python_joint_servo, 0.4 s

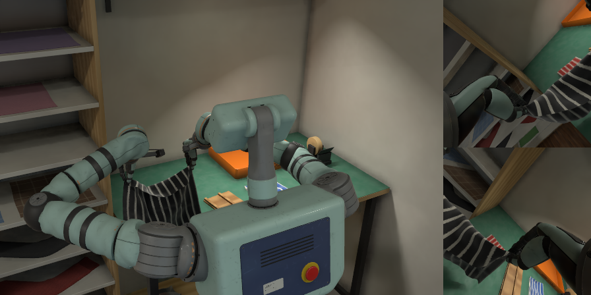R joints 83 37 -44 108 92 -133 117, 547 -55 272, 9 1 -100, 100 -1 9, 0, tips 12 27 104, 17 37 104, 4 39 104. L joints 84 60 -49 115 93 -111 103, 548 148 276, 8 0 -100, -100 1 -8, 0, tips 12 -28 104, 17 -39 104, 3 -43 103. Torso joints 196. Base. Camera -703 543 1013, 78 -44 -44, -48 -88 2
right.servo_j([1.449, 0.653, -0.760, 1.892, 1.614, -2.320, 2.050])
right.gripper.move(0.000)
right.move_thumb(0.012, 0.027, 0.104)
right.move_index(0.017, 0.037, 0.104)
right.move_middle(0.004, 0.039, 0.104)
left.servo_j([1.467, 1.049, -0.860, 2.013, 1.626, -1.933, 1.804])
left.gripper.move(0.000)
left.move_thumb(0.012, -0.028, 0.104)
left.move_index(0.017, -0.039, 0.104)
left.move_middle(0.003, -0.043, 0.103)
torso.move(0.196)
base.move(0.000, 0.000, 0.000)

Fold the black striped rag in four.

right.move_thumb(0.014, 0.044, 0.098)
right.move_index(0.016, 0.028, 0.100)
right.move_middle(0.004, 0.036, 0.102)
left.move_thumb(0.014, -0.042, 0.099)
left.move_index(0.016, -0.028, 0.099)
left.move_middle(0.004, -0.043, 0.102)
